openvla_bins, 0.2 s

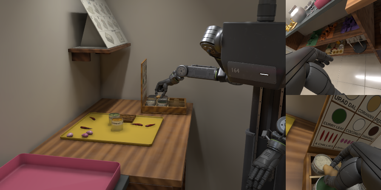R 95 5 1740, -28 95 12, -75 -30 59, 9, tips 13 25 104, 13 57 105, 5 37 55, -8 35 49, -18 34 45. L 383 288 996, 0 97 24, 86 -12 49, 81, tips 13 10 103, 18 -89 104, 3 -90 105, -11 -90 102, -24 -88 86. Base. Camera 521, 0 -97 -24

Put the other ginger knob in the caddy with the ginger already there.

155 121 154 131 124 129 0 128 128 128 128 128 128 128 128 128 128 128 128 128 128 128 128 128 128 128 128 128 255 128 128 128 128 128 128 128 128 128 128 128 128 128 128 128 128 128 128
